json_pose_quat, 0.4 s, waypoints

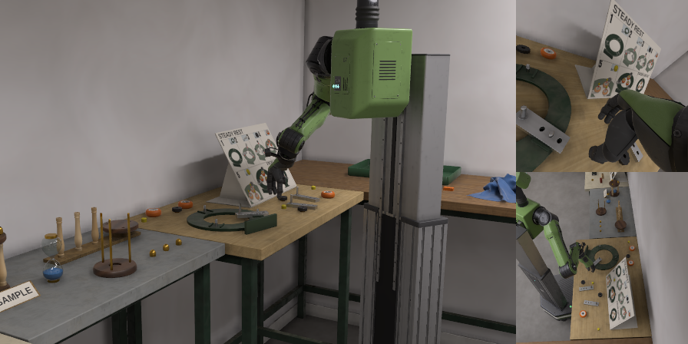R 118 -395 80, 0 0 -100, -16 -99 0, 52, tips 15 13 124, 23 80 126, 6 81 125, -10 40 66. Base. Camera 1096 1418 537, -44 -88 -18, -89 45 1
{"arm": {"position": [0.118, -0.395, 0.080], "rotation": [0.001, 0.997, -0.080, 0.001], "gripper": 0.052, "thumb": [0.015, 0.013, 0.124], "index": [0.023, 0.080, 0.126], "middle": [0.006, 0.081, 0.125], "ring": [-0.010, 0.040, 0.066]}, "base": [0.000, 0.000, 0.000]}

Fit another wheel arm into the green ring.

{"arm": {"position": [0.118, -0.395, 0.079], "gripper": 0.051, "thumb": [0.015, 0.014, 0.124], "index": [0.024, 0.080, 0.125]}, "base": [0.000, 0.000, -0.217]}
